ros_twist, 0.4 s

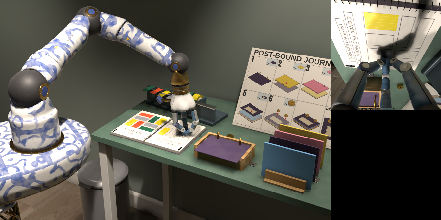R 566 -41 28, 7 -9 -99, 100 6 7, 0, tips 0 -6 147, 5 4 148, -8 5 145. Base. Camera -172 -1185 762, 45 78 -43, 86 -50 -1

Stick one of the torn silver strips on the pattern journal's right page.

twist: {linear: {x: 0.000, y: 0.000, z: 0.000}, angular: {x: 0.00, y: 0.00, z: 0.00}}
gripper: {position: 0.005}
thumb: {thumb_x: 0.000, thumb_y: -0.038, thumb_z: 0.017}
index: {index_x: 0.052, index_y: 0.028, index_z: 0.026}
middle: {middle_x: -0.040, middle_y: 0.024, middle_z: 0.015}
cmd_vel: {linear: {x: 0.000, y: 0.000}, angular: {z: 0.000}}
